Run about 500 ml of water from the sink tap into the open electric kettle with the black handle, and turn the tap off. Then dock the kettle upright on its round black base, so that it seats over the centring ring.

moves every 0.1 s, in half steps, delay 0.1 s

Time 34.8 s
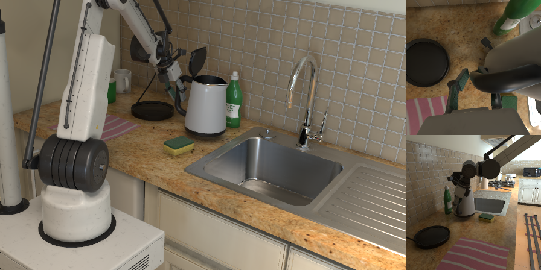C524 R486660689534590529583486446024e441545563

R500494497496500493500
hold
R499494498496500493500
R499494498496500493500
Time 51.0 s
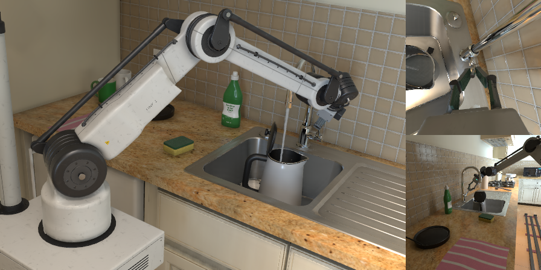C524 R611661642498575567556446562012e506570548

hold
hold
hold
hold
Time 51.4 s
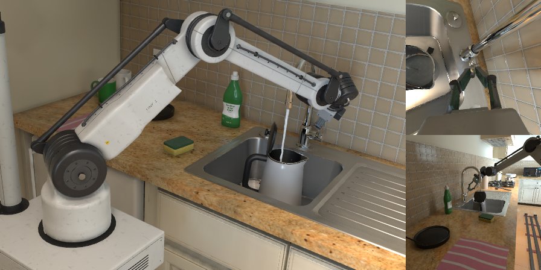C524 R611661642498575567556446562012e506570548

hold
hold
hold
hold
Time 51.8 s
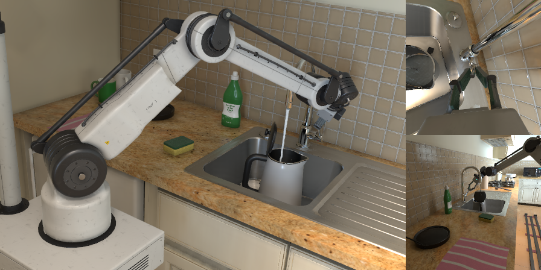C524 R611661642498575567556446562012e506570548

hold
hold
hold
hold
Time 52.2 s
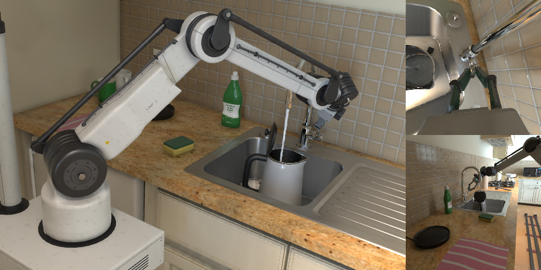C524 R611661642498575567556446562012e506570548

hold
hold
hold
hold
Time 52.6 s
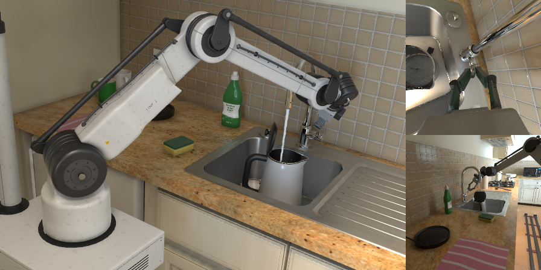C524 R611661642498575567556446562012e506570548

hold
R502502499494500502500
R510494512487500509500
R519484526476500515500
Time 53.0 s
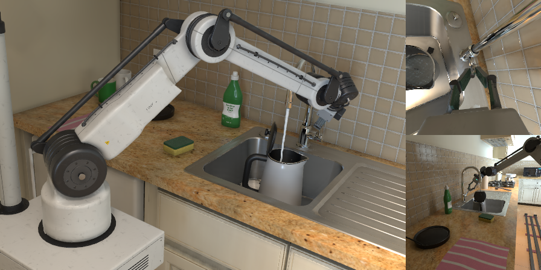C524 R611661642498575566556446563012e506570548

R529480541470500520500
R533482545470500520500
R529490541476500518500
R526494536480500514500
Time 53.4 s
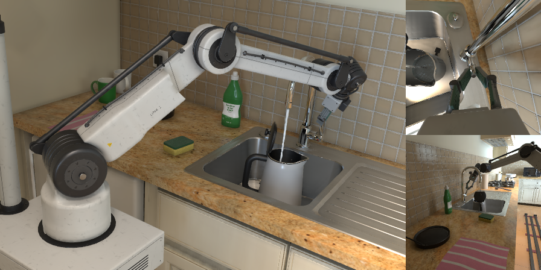C524 R615658647488585552561465571012e512581555

R522498529487502509500
R517500523490502506500
R512502514
R510502512
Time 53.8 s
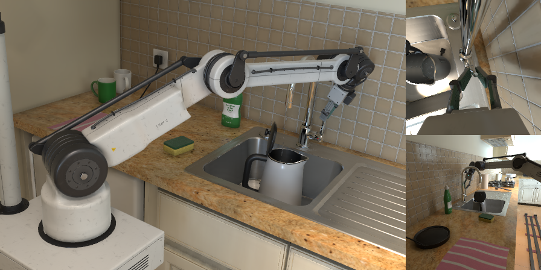C524 R618657651480589541564480574013e519599562

hold
hold
R508502509505500496523
R507502508
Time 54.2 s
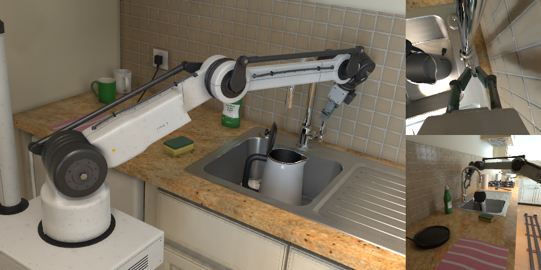C524 R618657651480589540564481575012e520601562

R504504505505500496500
hold
hold
hold
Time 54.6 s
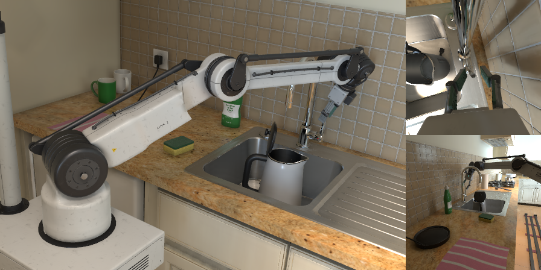C524 R618657652481589542563478574036e519599562

hold
R500498500
hold
hold
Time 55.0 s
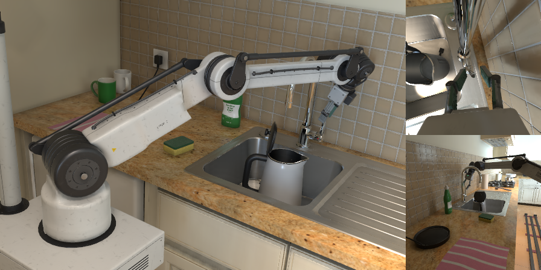C524 R618657652482589542563478574036e519598562

hold
R502490496
R504478489500500500504
R508454475502500499500
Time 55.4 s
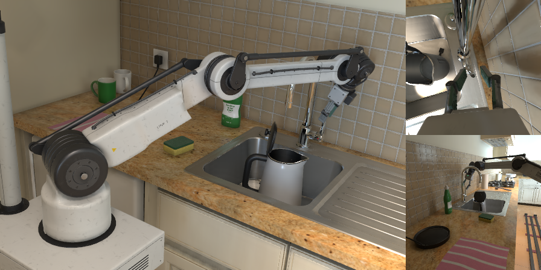C524 R619657652482589542563478574036e519598562

R510434462502502499504
R509420453
R506420445502504499500
R487442442503510500500
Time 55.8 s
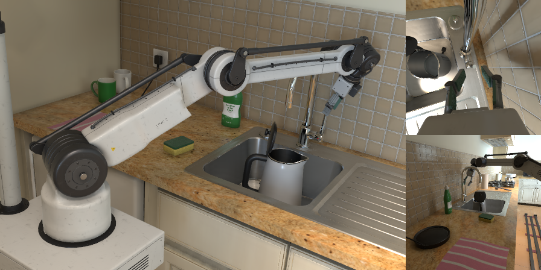C524 R620644645483589543564477573041e518591557

R465468441501516502504
R440496436500522503500
R423516432498528501500
R408526426498532501500
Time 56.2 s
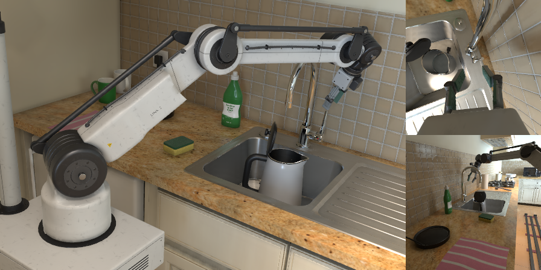C524 R615639636486588545570477567045e509575550

R399528426500534503504
R395528427498536504500
R392528426498538504500
R389526432497540505500
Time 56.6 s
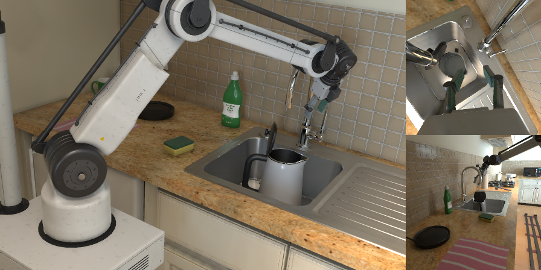C524 R595644621496588548585477548049e486550538

R387526436498542504505
R384530444498542504500
R382534448498544504500
R381540460497544505500
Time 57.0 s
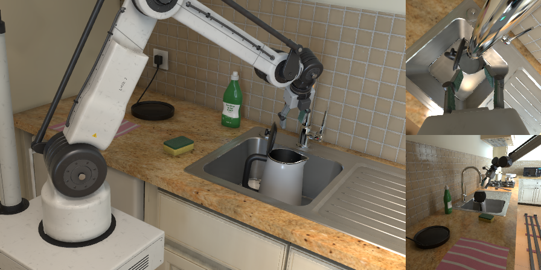C524 R577649611506588547594479528054e472541531

R383548471497544505500
R393564489498542504500
R407580511498540504503
R434596533498534504500
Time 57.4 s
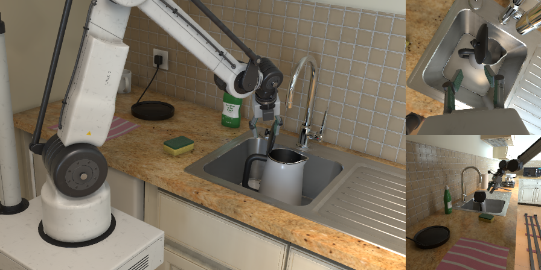C524 R554659605518589543598482497054e456535527

R459606551498528504500
R483604554500520503500
R498596549
R503574537
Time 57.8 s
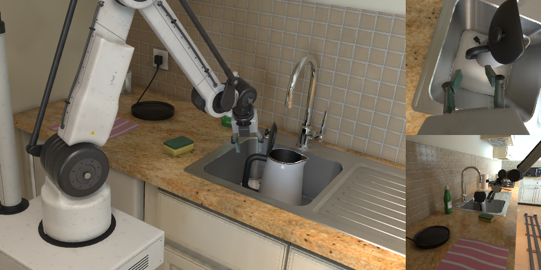C524 R547678613523589540597483481057e465541538

R502552524
R500530513498500501500
R500514506
hold
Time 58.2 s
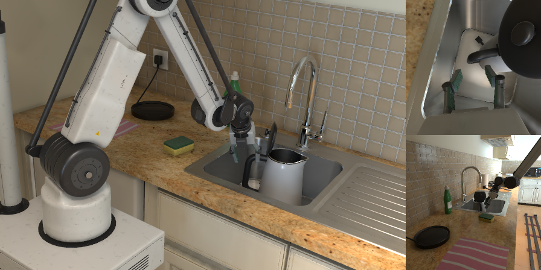C524 R548687618523589539597484480057e470544543

hold
hold
R501510504
R501520510
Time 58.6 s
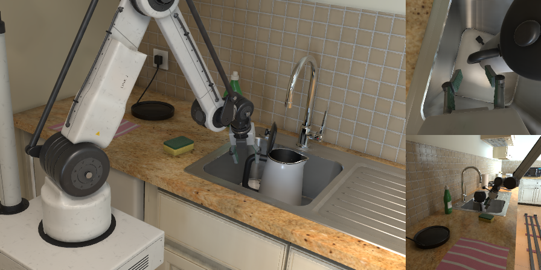C524 R547687618523589539597484480057e471545544

R503538519
R501554526
R502566530
R503570531
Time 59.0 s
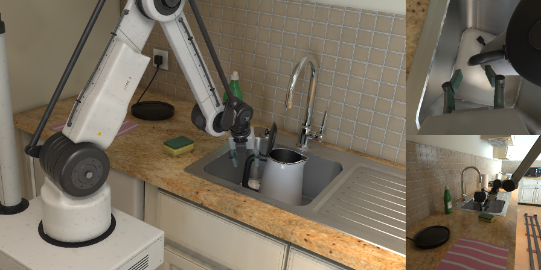C524 R548695621523589539597484480057e477550550

R505566530
R505558530
R505544527
R503528521500500500489
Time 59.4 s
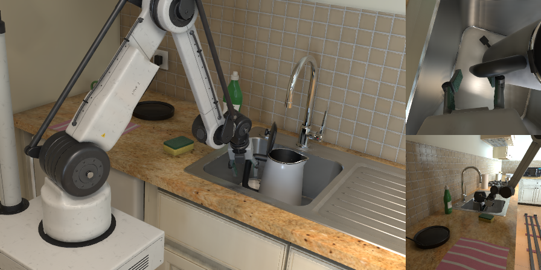C524 R549705626523589539597484480057e483556557

R505516515
R505508509500500500460
R505504503500500500460
R504502502500500500462
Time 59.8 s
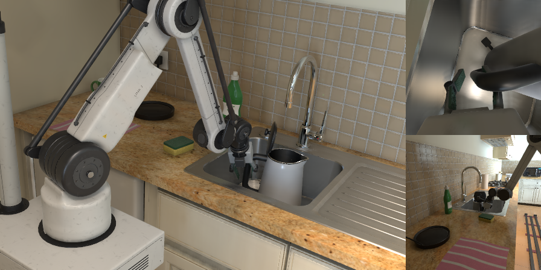C524 R549709629523589539597484480031e485560560

R501502502
hold
hold
hold
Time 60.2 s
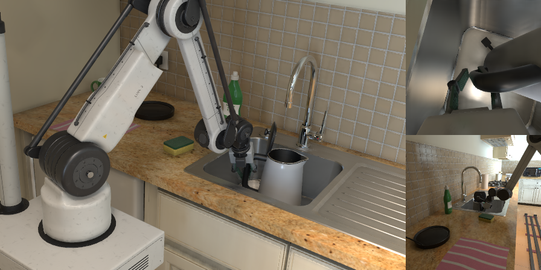C524 R550709629522589539597485480025e485560560

hold
hold
R501498502
R501494502
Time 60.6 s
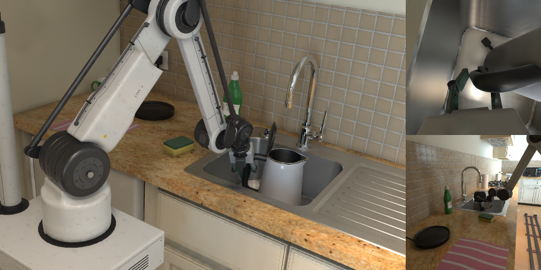C524 R550709629522589539597485480024e485560560

R501484502
R500474500
R500464497
R500460497
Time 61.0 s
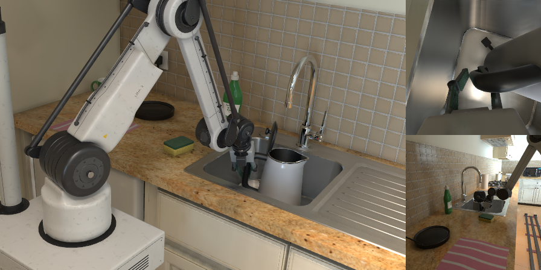C524 R550707630519590540597488480024e485558558

R500466497
R497468497
hold
R500484497
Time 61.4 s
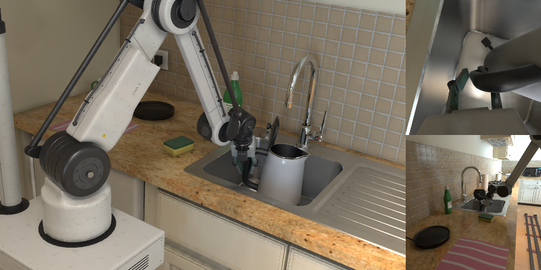C524 R550703630519590540597488480024e482556557

hold
hold
R500492497497500487500
R500492497497500484500
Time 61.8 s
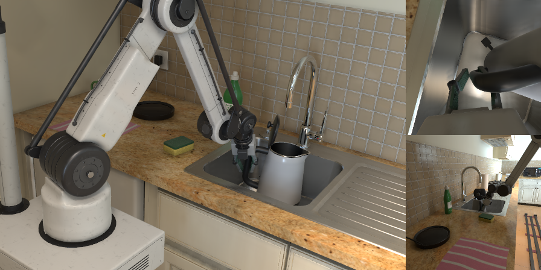C524 R550702630519590540597488480024e482555556

R500492497497500484500
hold
R500492497
R499490498498500489500
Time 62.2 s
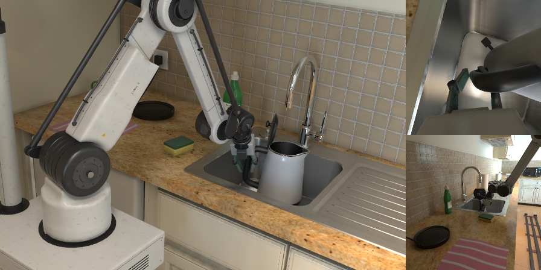C524 R550702630521590539597485480024e481555557

R497482500500502487500
R495472504
R491454508498506489500
R486436515498506489500
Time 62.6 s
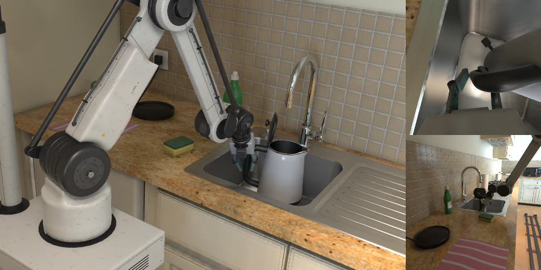C524 R549700630523589539597484479024e479553555

R480414525498508489500
R473396533501506489500
R468384543499504490500
R461380549
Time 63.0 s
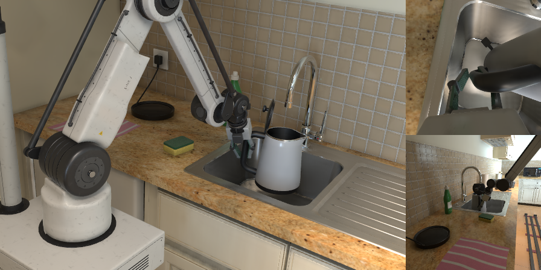C524 R546685635525589537595484474024e467545550

R453384556499496490500
R443392559501490492500
R429406561501482492500
R415418557499476490500
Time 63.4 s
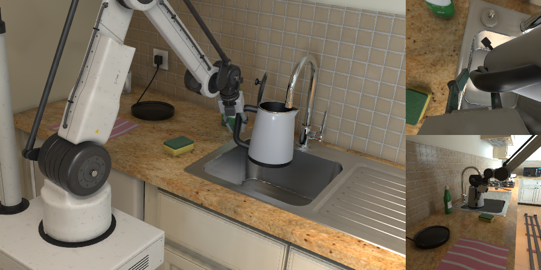C524 R537666646524589538596484477024e456540544

R397434549499470490500
R384448536499466490500
R375464526498466491500
R371478521498466491500
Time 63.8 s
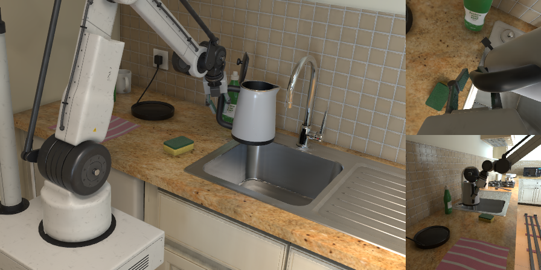C524 R518655655517589542599483496024e448536539

R369488522498466491500
R370494527501468492500
R372498535501470492500
R377498544501472492500
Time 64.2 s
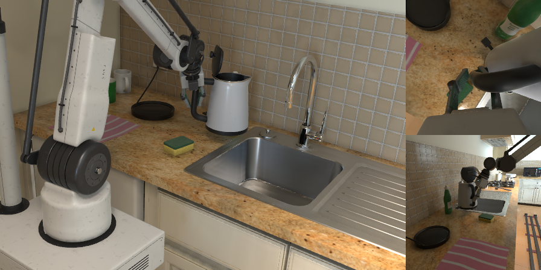C524 R497654659508590543598484515024e443535537

R382496556502472490500
R387492568502472490500
R393486578502474490500
R398482584502476490500
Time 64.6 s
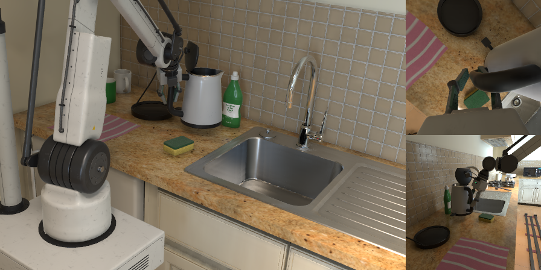C524 R476654669500590544593484532024e440536540

R403478586503476492500
R403478586505476490500
R403476586505476490500
R403476583505476490500
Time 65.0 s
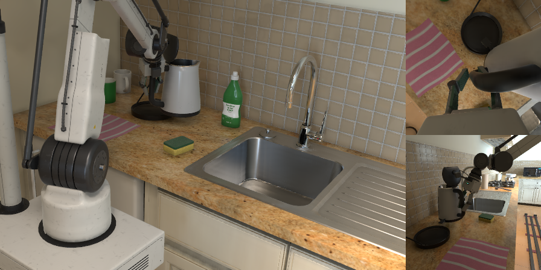C524 R455652686492591542586485549024e438539552

R406482575505478493500
R417494566505482493500
R438514550506486492500
R458530534506490492500
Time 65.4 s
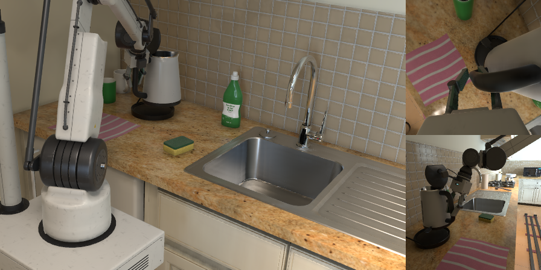C524 R438650700486591539578486560024e435544562

R477532517
R492524507
R501510502
R503500497
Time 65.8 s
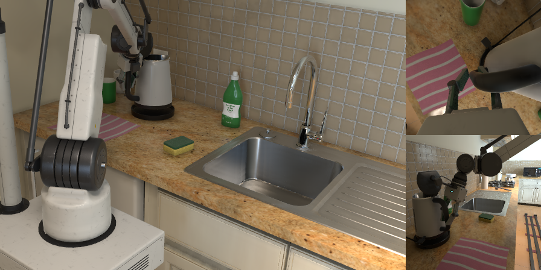C524 R434656703485591539576486563024e434546566

hold
R503492497509500492500
R502492499512500492500
R502492499512500492500
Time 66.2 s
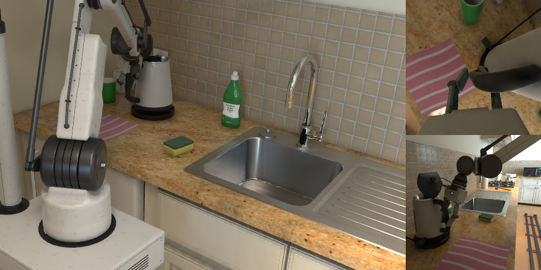C524 R434657703485591539576485563024e434546566

hold
R503492497509502492500
hold
R500492497509500492500
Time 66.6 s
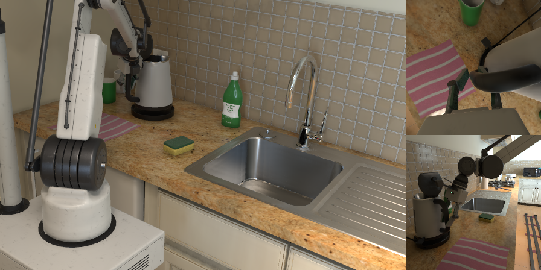C524 R434658703485590541577484562024e434546566

hold
R502492499
R504496499506500495500
R504502499503500495500
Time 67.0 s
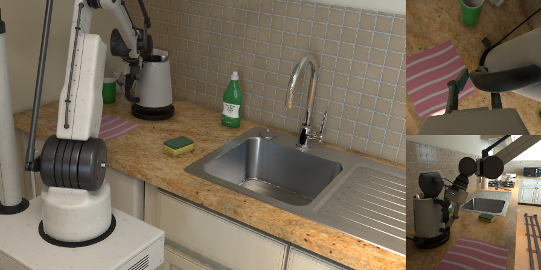C524 R434658703485589542577484562024e434546566

R503508500502502496500
R503508500
R502506499
R503502497
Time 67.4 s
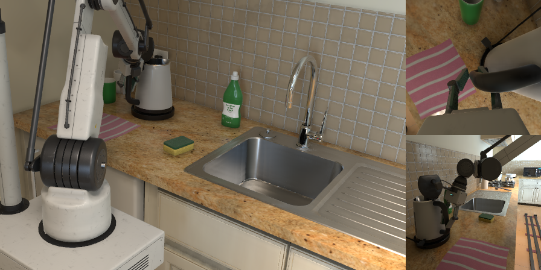C524 R434660704483590540577487562024e435547568

R500500497
R502500499
hold
hold
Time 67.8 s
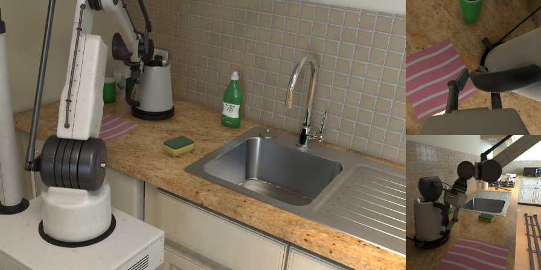C524 R435662704484590541577486562024e435547568

hold
R500502497498500501510
R500502494498500501531
R501504492
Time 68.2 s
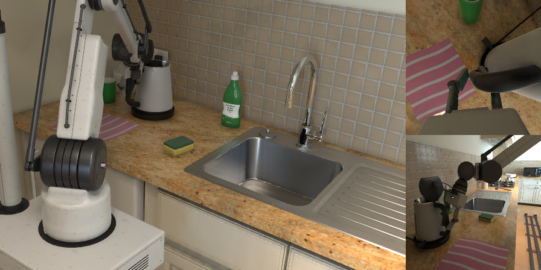C524 R435662704484590541577486562028e435548569

R499504490
R501502492
hold
hold
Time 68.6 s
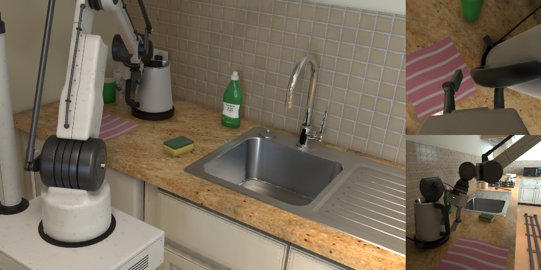C524 R435663702483590540577487562056e435547568

R500500500
hold
R500498500
R503490497
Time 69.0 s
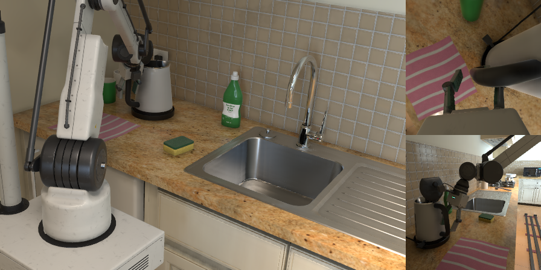C524 R435663702484590540577486562056e435547568

R506480492
R513458484
R519438476
R525418471
